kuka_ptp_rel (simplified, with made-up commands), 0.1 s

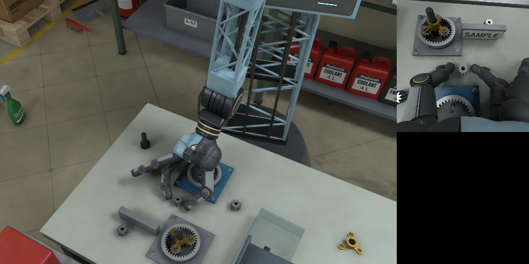R joints 3 55 -7 124 8 -40 94, 716 -144 24, 63 -24 -74, -31 -95 4, 34, tips 0 -30 176, 30 125 157, 0 28 178, -30 124 157. Torso joints 695. Camera 1208 16 903, -62 -14 -77, -23 97 0

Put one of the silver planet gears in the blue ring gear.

GRIP(29.2)
SET_thumb({thumb_x 0.0, thumb_y 4.4, thumb_z -0.1})
SET_middle({middle_x 0.0, middle_y -3.4, middle_z 0.1})
